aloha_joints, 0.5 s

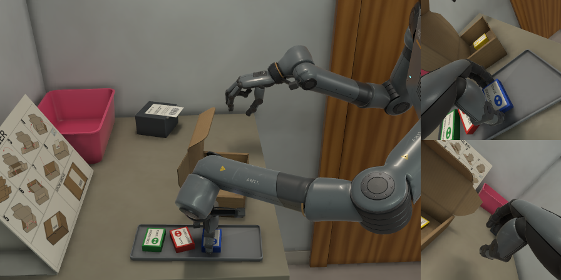R joints 2 22 -20 123 0 -63 26, 568 -179 944, 35 4 -94, 93 12 35, 39, tips 16 19 124, 26 75 125, 6 74 125, -13 40 66. L joints 37 52 -41 79 97 -65 -66, 583 243 805, 0 0 -100, -15 99 0, 61, tips 17 -7 124, 27 -84 125, 6 -84 125, -13 -40 61. Torso joints 673. Base. Camera 393 1103 1577, 18 -85 -50, -98 -19 -3
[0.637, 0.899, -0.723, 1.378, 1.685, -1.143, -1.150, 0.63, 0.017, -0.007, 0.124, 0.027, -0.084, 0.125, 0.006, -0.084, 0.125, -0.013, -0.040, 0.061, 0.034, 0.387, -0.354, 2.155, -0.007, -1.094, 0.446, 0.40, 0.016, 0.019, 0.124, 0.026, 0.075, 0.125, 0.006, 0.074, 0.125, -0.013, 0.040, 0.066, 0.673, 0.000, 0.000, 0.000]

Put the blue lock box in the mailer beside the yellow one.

[0.639, 0.974, -0.714, 1.488, 1.702, -1.132, -1.055, 0.48, 0.018, -0.019, 0.123, 0.026, -0.078, 0.125, 0.006, -0.078, 0.124, -0.013, -0.041, 0.058, 0.033, 0.387, -0.355, 2.156, -0.007, -1.094, 0.446, 0.41, 0.016, 0.020, 0.124, 0.026, 0.074, 0.125, 0.006, 0.074, 0.125, -0.013, 0.040, 0.066, 0.673, 0.000, 0.000, 0.000]
